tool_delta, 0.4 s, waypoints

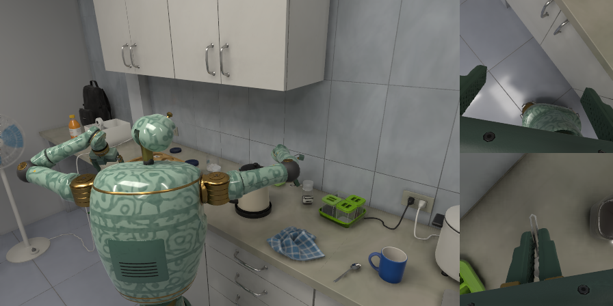R 326 756 1433, 46 88 12, 26 -1 -97, 7. L -575 581 1304, 2 90 43, 100 0 -4, 110. Base. Camera 818, -1 37 93, 100 3 0

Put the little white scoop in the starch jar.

R516493449490485550493 L500500500 B500500500
